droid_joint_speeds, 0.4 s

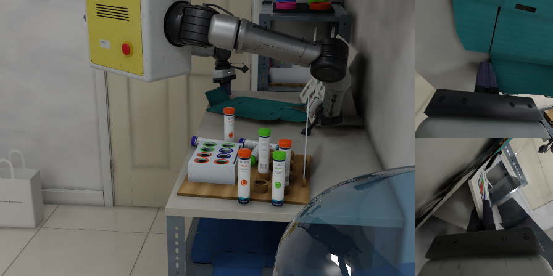R joints 73 49 -121 81 -108 -38 38, 610 -266 930, 71 70 -13, -57 67 48, 3. L joints 62 29 -75 61 77 -74 -55, 638 222 885, 2 -17 -98, -99 -10 0, 0. Torso joints 420. Base. Camera -1097 -1389 1528, 67 66 -34, 70 -71 0

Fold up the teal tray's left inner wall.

[0.09, 0.04, -0.01, 0.09, 0.01, 0.14, 0.01, 1.00, 0.00, 0.00, 0.00, 0.00, 0.00, 0.00, 0.00, 1.00, 0.000, 0.000, 0.000, 0.000]
